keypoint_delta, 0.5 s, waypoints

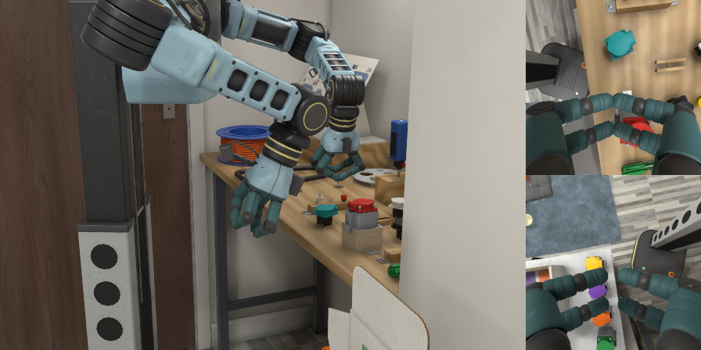R -36 379 980, -43 90 -8, -17 0 98, 9, tips 19 -13 109, 19 12 109, -19 13 109, -19 -13 109. L 165 429 1458, -6 97 23, 97 0 26, 0, tips 19 6 109, 19 -7 108, -19 -6 109, -19 7 109. Base. Camera 575, 0 28 96, 100 1 0

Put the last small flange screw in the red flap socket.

R500500500t500500500i500500500m500500500r500500500 L494506521540502417549502401t500499500i500501499m500503498r500498498 B500500500
